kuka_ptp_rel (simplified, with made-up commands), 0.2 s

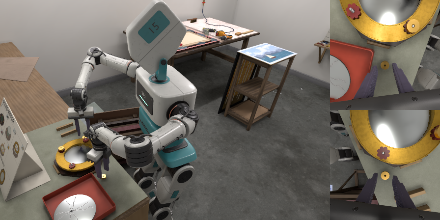R joints 104 47 -117 112 -87 71 -14, 422 -216 57, 0 0 -100, 97 -25 0, 42. L joints 102 30 -113 112 93 -71 26, 396 106 57, 0 0 -100, -80 -59 0, 42. Torso joints 381. Base. Camera 533 903 969, -41 -72 -56, -89 45 7

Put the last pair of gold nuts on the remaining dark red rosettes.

R: PTP_REL {A1 -1.98, A2 -0.38, A3 -0.73, A4 -0.52, A5 -1.92, A6 -1.67, A7 0.44}
L: PTP_REL {A1 -1.90, A2 -0.38, A3 -1.00, A4 -0.65, A5 -2.14, A6 1.32, A7 0.36}
